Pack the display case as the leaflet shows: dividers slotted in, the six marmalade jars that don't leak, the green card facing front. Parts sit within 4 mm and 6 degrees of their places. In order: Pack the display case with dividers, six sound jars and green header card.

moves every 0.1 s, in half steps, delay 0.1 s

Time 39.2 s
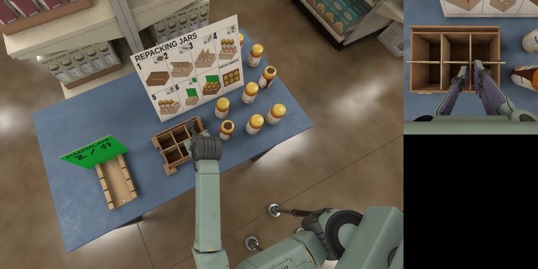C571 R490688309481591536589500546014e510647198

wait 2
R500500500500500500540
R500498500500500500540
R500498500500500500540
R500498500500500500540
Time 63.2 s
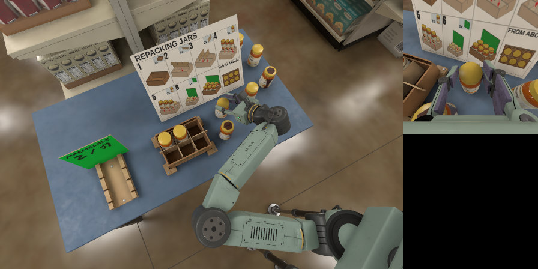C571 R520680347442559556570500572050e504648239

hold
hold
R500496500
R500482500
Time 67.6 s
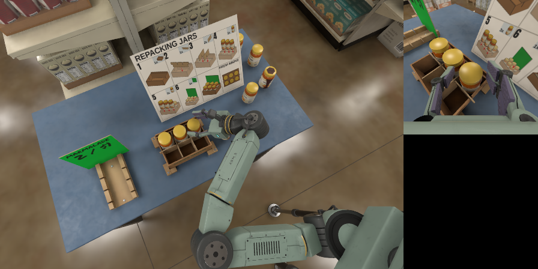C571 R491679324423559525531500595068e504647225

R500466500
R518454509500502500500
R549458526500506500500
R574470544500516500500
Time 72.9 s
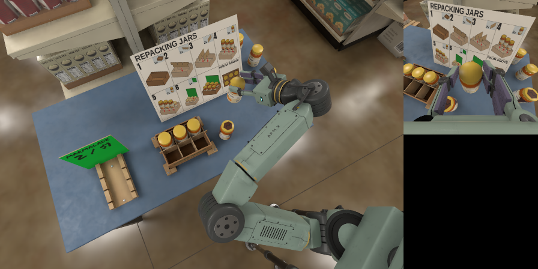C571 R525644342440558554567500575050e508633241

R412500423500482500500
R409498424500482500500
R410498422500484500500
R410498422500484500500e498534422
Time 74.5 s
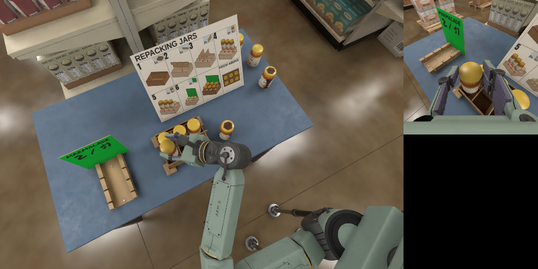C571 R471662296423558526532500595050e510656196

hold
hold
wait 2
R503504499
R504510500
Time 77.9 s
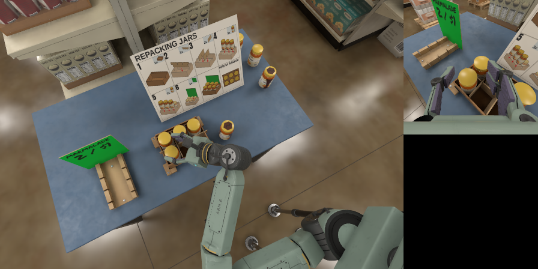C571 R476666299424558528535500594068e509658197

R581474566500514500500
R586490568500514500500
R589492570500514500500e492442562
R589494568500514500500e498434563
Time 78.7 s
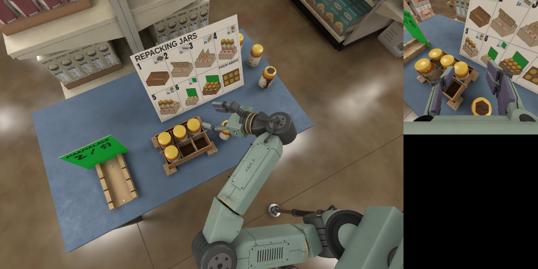C571 R509661326430558542552500586068e505643222

R589494570501514498500
R590494569501516498500
R587494567500514500500
R589494570500514500500
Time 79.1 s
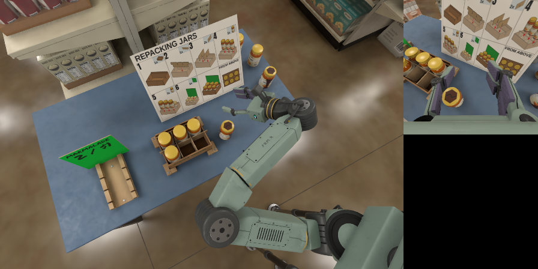C571 R530660342435558549561500579068e508636247

R586494573502514501500
R582498576502516501500
R578500580500516500500
R572504586501516498500
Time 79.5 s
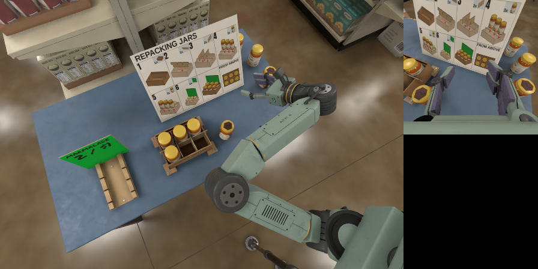C571 R545659355439558555567500574068e513633261

R564506593501516498500e534518581
R555510597502516501500e535526580
R545514599502514501500
R539516605502512501500
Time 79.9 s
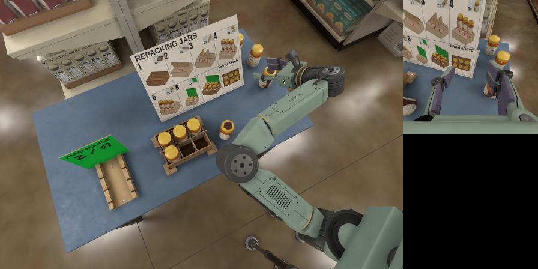C571 R559661377446558561575500566068e523636282

R529520606500512500500
R520524606501512498500
R512524601503510499500
R505522589503510499500
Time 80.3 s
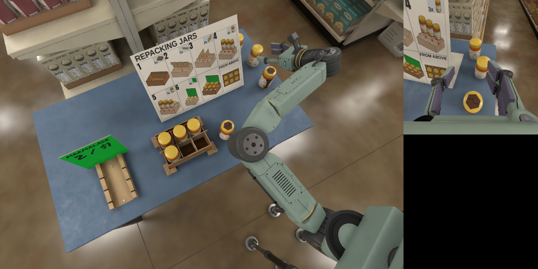C571 R564665396450558564579500561068e530638292

R502516569502508501500
R499512545
R499506527502504501500
hold
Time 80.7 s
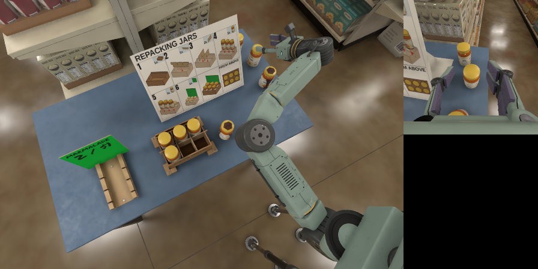C571 R565668409452558566581500558068e536642299

hold
hold
hold
hold
R491534513
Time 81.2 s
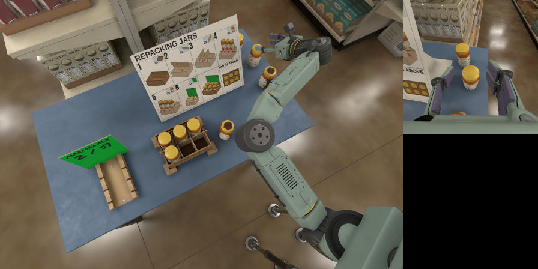C571 R564668410453557567582500557068e536642299

R482564525
R481568526
R489542517
R497518505
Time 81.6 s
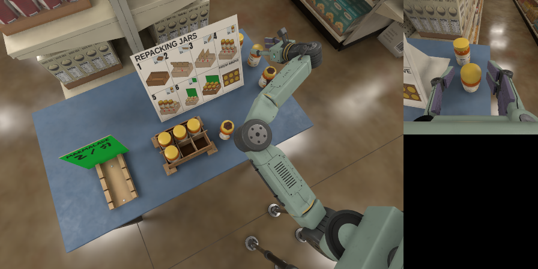C571 R561679414453558567582500557068e536649301

R497506501
hold
hold
R502500501500500500472
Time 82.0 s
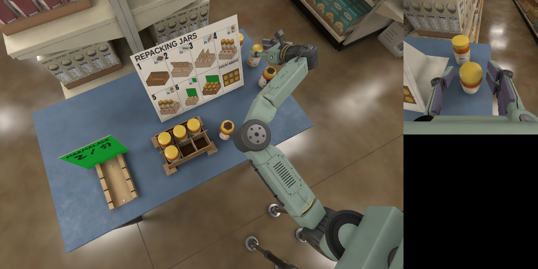C571 R561680415453557567582500557068e536649301

hold
hold
hold
hold
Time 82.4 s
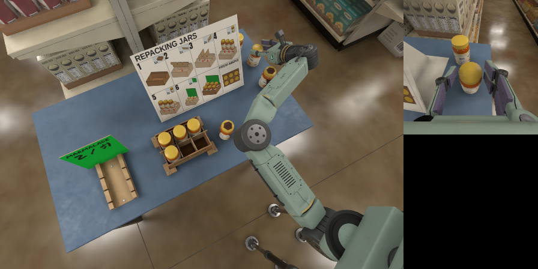C571 R561680415453557567582500557053e536649301

hold
hold
hold
R500498500
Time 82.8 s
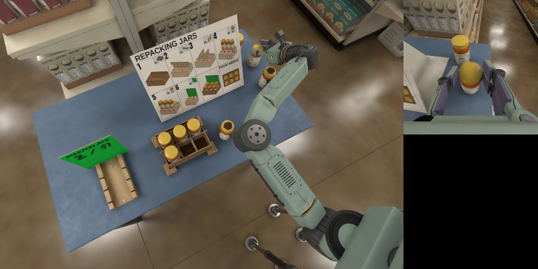C571 R561680415453557567582500557050e536649301

R500482500
R498460499
R501424498
R499396497
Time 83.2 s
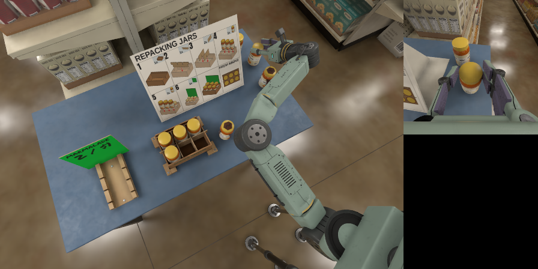C571 R561677415453558567582500557050e536647301

R500384496500498500500
R500386487
R499402459502494501500
R497422428502488501500e485470474
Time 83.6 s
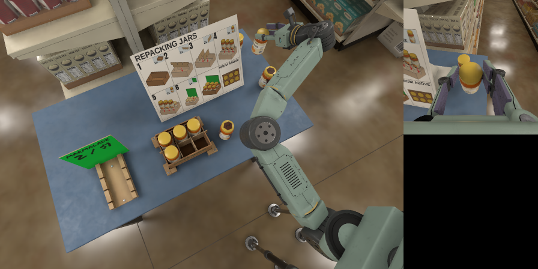C571 R561656413453558566581500558050e540637300

R494454404502486501500e467492469
R494484392500484500500e459498462
R488500387500482500500
R483502387500482500500e459480444
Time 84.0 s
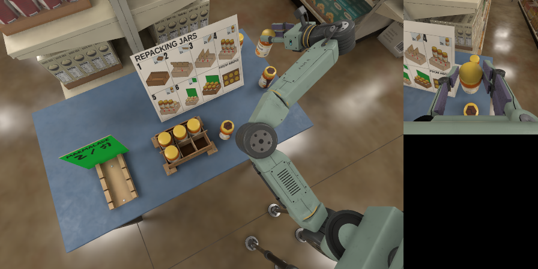C571 R560645395447557563576500565050e534633293

R471504389498484499500e457480436
R458504392498484499500
R446504397498482499500
R437504401498482499500
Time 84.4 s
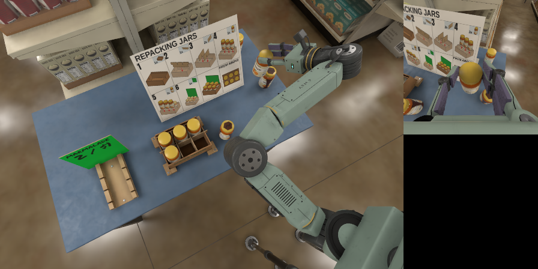C571 R553645370440557556568499573050e522630277

R428504405500482500500
R421502410500482500500
R418502416499482502500e463500412
R416502419497484501500e468498406
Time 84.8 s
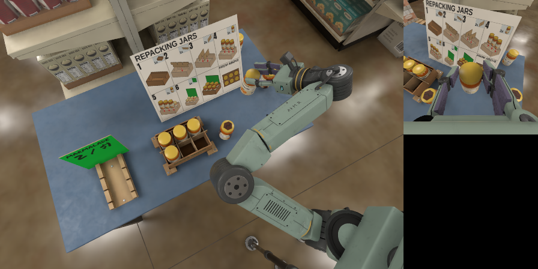C571 R539645351434557549559499581050e513631260

R413502422500484500500e479484391
R411502421500484500500e481492390
R416498424500484500500e484506403
R413500422498484499500
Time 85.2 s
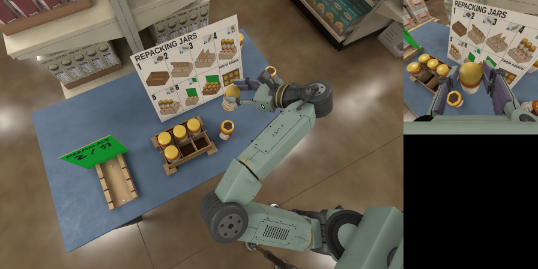C571 R521646335429557541550500587050e509631238

R410500422498484499500
R412500423500486500500
R415500425500486500500e507510406
R414504423499484502500e516498402
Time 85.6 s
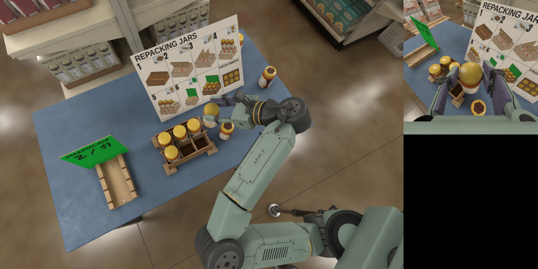C571 R503646319426558534541499591050e508635219

R419516427499484502500e516506415
R427534434500488500500
R451558456500492500500
R477570479
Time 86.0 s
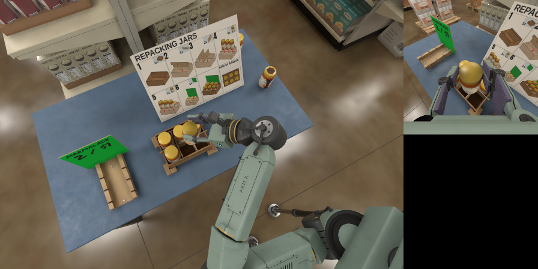C571 R487651304423558526532500595050e510640203

R497560496
R500542500
R503518499
R503506499
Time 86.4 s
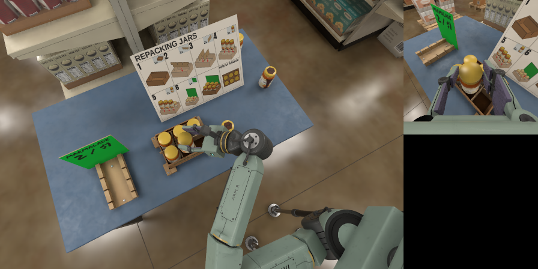C571 R485662303422557525531500595050e510644202

R502500501
hold
R500498500
hold
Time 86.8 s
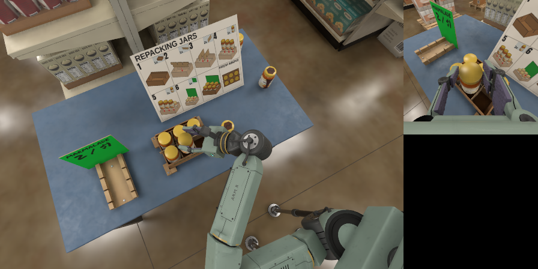C571 R485663303422558525531500595050e510644202

hold
R500504500
R500512500
R500518500
R500522500
R500530500
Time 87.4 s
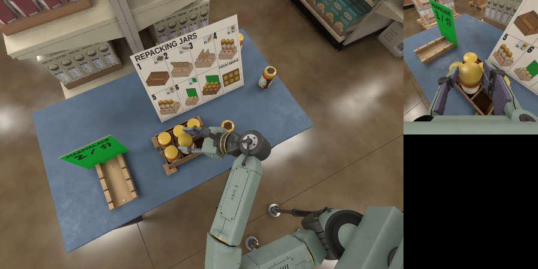C571 R485666303422558525531500595050e509645202

R500540500
R500544500
R501544498
R501536498
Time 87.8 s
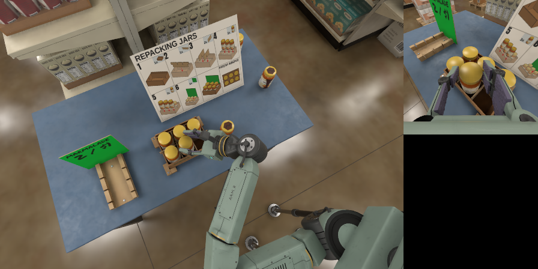C571 R485674303422557525531500595050e508650201

R501526498
R500518500
R500510500
R502504501
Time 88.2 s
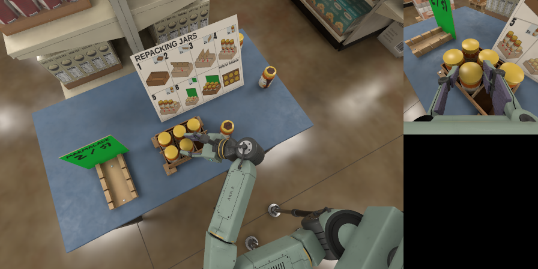C571 R485679303422558525531500595050e508652201

hold
hold
R500500500500500500500
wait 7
R500500500500500500518
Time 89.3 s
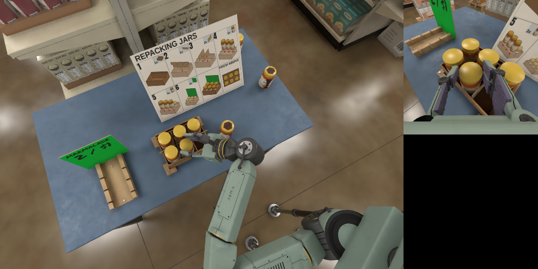C571 R485679303422557525531500595050e508652201

R500502500
hold
R500502500
hold
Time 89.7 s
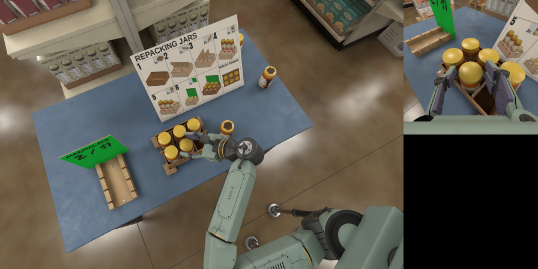C571 R485680303422557525531500595064e508652201

hold
R500494500
R500474500
R504452502
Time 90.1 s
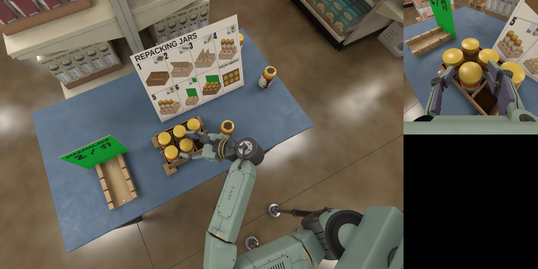C571 R485678303422557525531500595068e508651201

R519432515500504500500
R539424532500506500500
R561444551500508500500
R577470564500510500500
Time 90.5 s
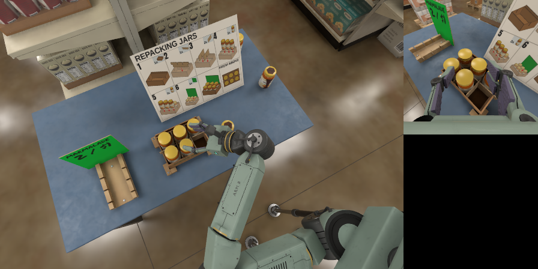C571 R490665307423557528533500594068e508645205

R587486571500512500500
R585492570502510501500
R586496568502510501500
R586496568500510500500
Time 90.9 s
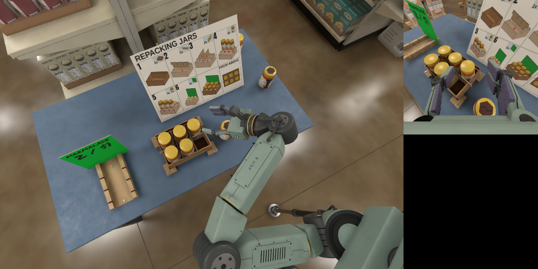C571 R508662321425557534540500591068e506639223

R588494572500510500500
R588494572500510500500
R589494570502510501500
R589494570502510501500
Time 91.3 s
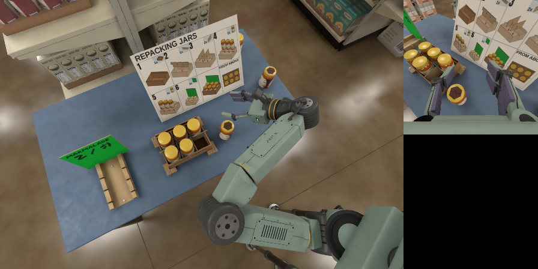C571 R528661338427556539547500588068e510631249

R588494569500510500500
R585494570500512500500
R588494574500512500500
R584496576502512501500
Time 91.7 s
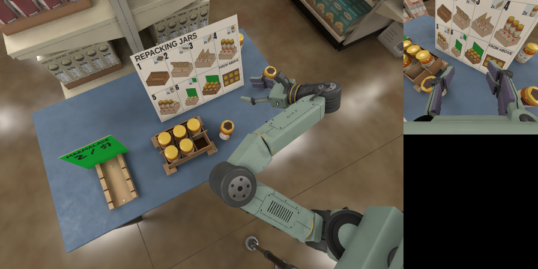C571 R546660353430556544553500585068e519628269

R577498582502512501500
R567500588502514501500
R556502598500514500500
R541504601502514501500
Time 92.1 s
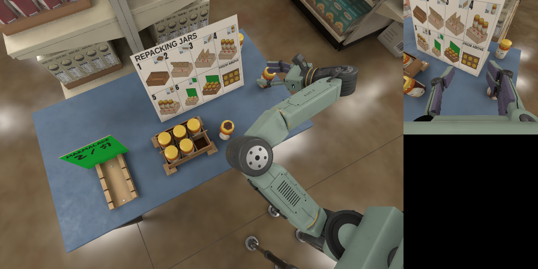C571 R559660368433555549559500580068e528627281

R522508607502512501500
R505512609503510499500
R487516609501508498500
R473518606502508501500
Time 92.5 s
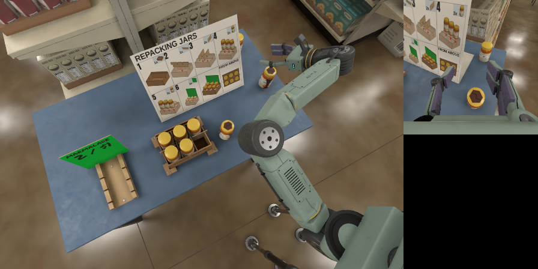C571 R563662390436555554565500576068e537630293

R459518603502508501500
R450518598502508501500
R442520592502508501500
R440520586502508501500
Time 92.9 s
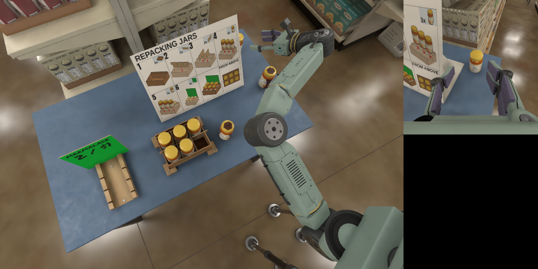C571 R554666414439555557568500573068e544637303

R445518573
R455514560502504501500
R470508539502504501500
R482504520
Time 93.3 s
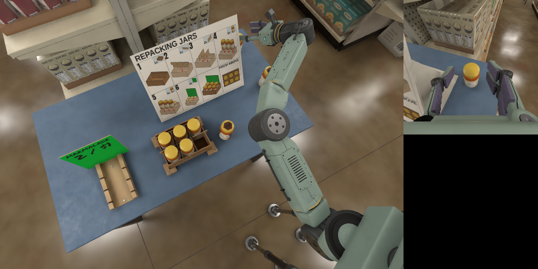C571 R546669426440555558570501572068e548642307

R491502509
hold
hold
hold
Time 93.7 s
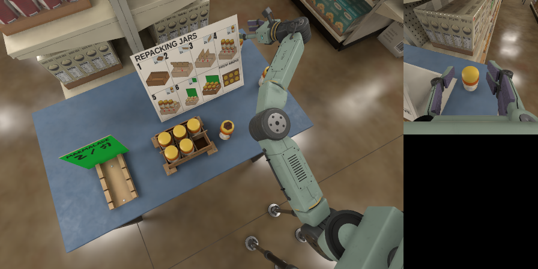C571 R544669428441555559571500571068e548643307

R498500499
hold
hold
R497506501
R490532510
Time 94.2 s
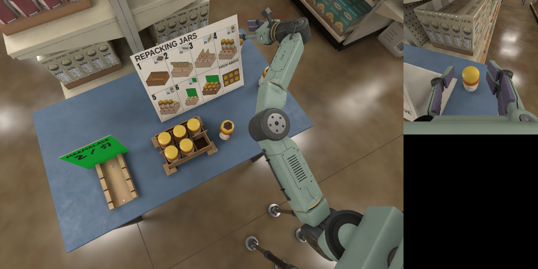C571 R544669427441555559571500571068e548643307

R481560519
R480562521
R486544513
R493518505
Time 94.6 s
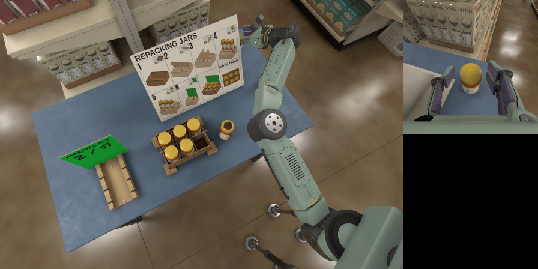C571 R541679431440555559570500571068e548648309

hold
R500500500
hold
R500500500503500499472
hold
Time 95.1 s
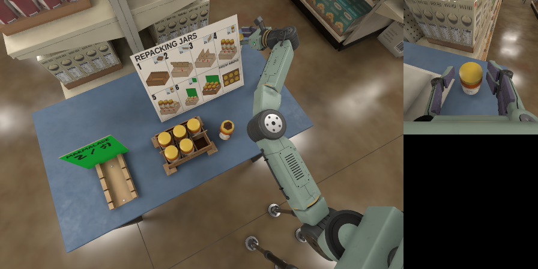C571 R540681431441554559570500571068e548649309

R500500500500500500500
hold
hold
hold
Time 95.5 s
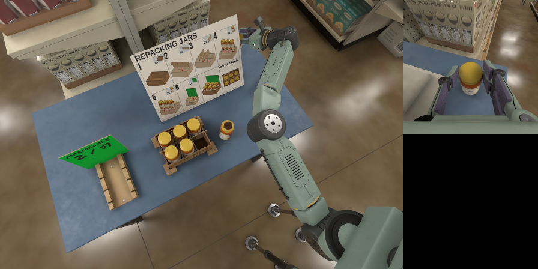C571 R540681431441554559570500571050e548649309

hold
hold
R500498500
R500482500
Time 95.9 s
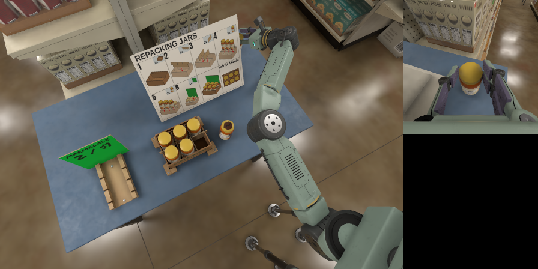C571 R540681431441554559570500571049e548649309

R502462496
R515426490
R527402478
R539396464
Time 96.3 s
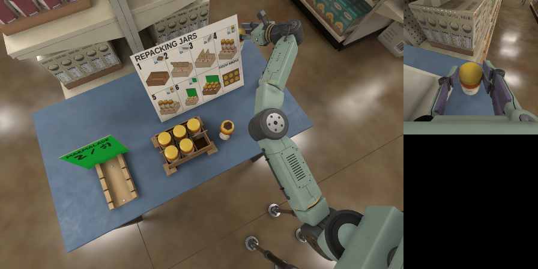C571 R543668429441555559571500571049e549643308

R542404452
R544420435
R549436422500496500500e476474473
R549456408e468484471
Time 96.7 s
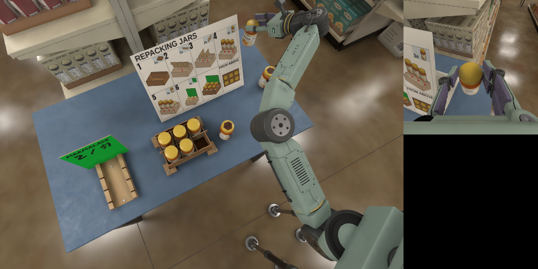C571 R552651416440554559570500571049e546633302

R551472400500494500500
R544486396500494500500
R539496394498494499500
R523502390498494499500
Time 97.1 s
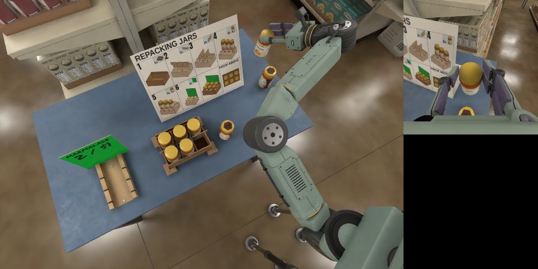C571 R562647395439554558568499573049e539629295

R507502386498492499500
R487500384498490499500
R469500388500486500500
R449502396500484500500e457482432
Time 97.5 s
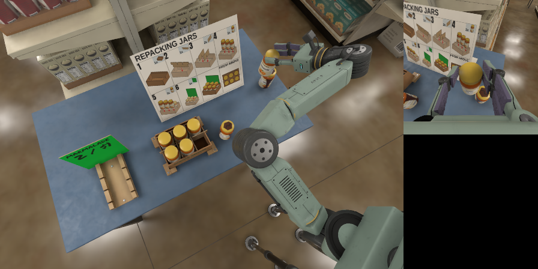C571 R562647375437554555565499576049e532627287

R436502400497482501500
R424498405498482499500
R418500411498482499500
R411500416500482500500
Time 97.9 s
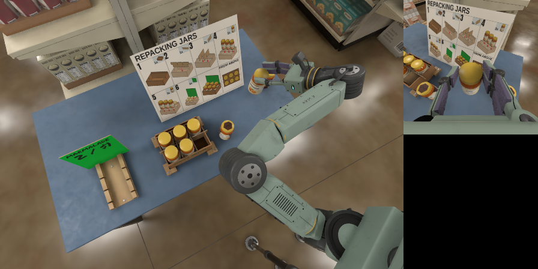C571 R549647355431554548556499583049e522625272

R409500420500484500500
R409500420500484500500
R411500421500484500500
R410500422498484499500e476510401
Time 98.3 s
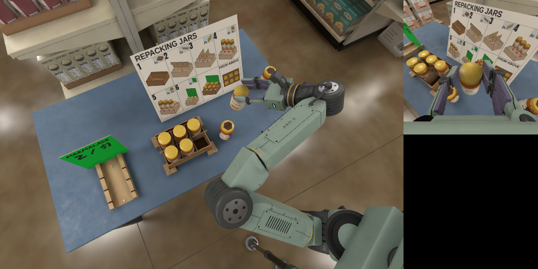C571 R528647336426555539546499589049e512628248

R410498422500484500500
R413498424499486502500
R413502424499486502500e502500394
R415514425500486500500e507500393
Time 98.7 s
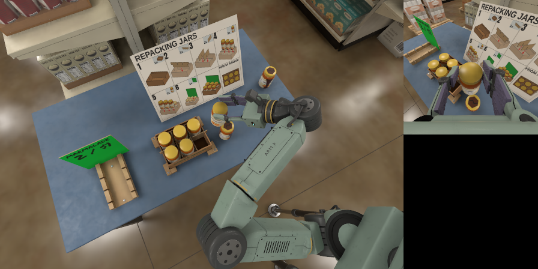C571 R512647322423555532538500592049e509631232

R422530429500486500500
R449554455
R476572481
R494564494
